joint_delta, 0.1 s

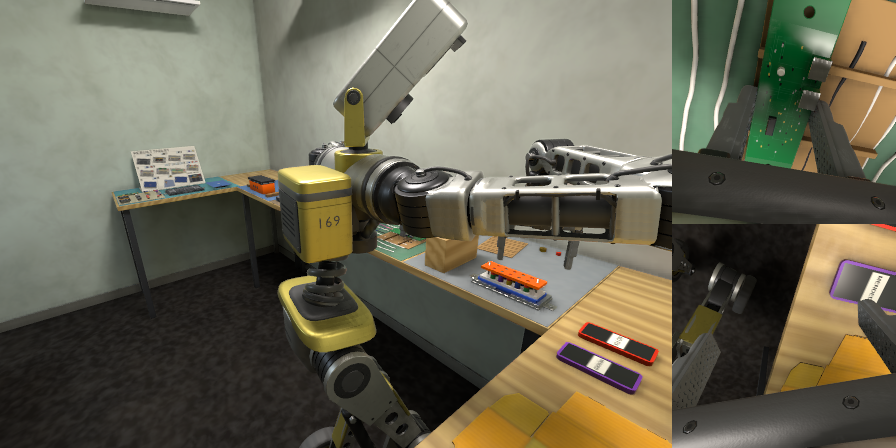R joints 106 64 -96 130 -79 92 -155, 327 -228 191, 0 -1 -100, 65 -76 0, 110. L joints 89 64 -111 89 -90 68 -48, 449 381 22, 0 0 -100, -96 -28 0, 43. Torso joints 395. Base. Camera -287 -638 498, 37 87 -33, 92 -40 -4

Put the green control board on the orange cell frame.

L522510511515505531503494 B500500500
